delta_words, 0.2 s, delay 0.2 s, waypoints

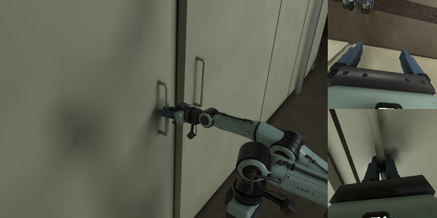R 0 804 1217, -77 26 59, -61 -1 -79, 20. L 184 704 539, 0 100 0, -60 0 -80, 94. Camera 1873, 0 55 84, 100 0 0

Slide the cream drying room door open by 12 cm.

R left 21 near 29 ccw 1 tipright 1 close 20 L left 2 down 1 near 2 tipaway 0
